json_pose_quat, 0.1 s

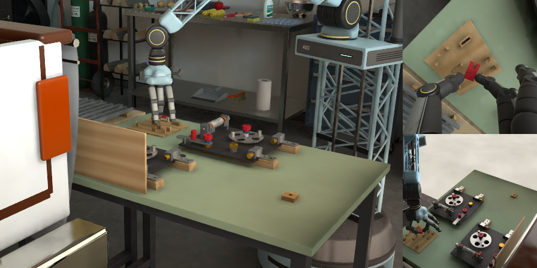R 820 -174 71, 0 0 -100, 34 94 0, 23, tips 0 -25 176, 30 105 171, 0 22 178, -30 105 171. Base. Camera 1964 1552 674, -59 -75 -32, -79 61 2
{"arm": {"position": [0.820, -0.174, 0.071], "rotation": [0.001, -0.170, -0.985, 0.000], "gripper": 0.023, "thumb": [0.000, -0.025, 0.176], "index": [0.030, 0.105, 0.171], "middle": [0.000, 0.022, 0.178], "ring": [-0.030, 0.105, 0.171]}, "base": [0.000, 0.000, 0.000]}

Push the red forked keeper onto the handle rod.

{"arm": {"position": [0.840, -0.191, 0.061], "rotation": [0.001, -0.192, -0.981, 0.000], "gripper": 0.008, "thumb": [0.000, -0.022, 0.175], "index": [0.030, 0.107, 0.170], "middle": [0.000, 0.016, 0.177], "ring": [-0.030, 0.107, 0.170]}}
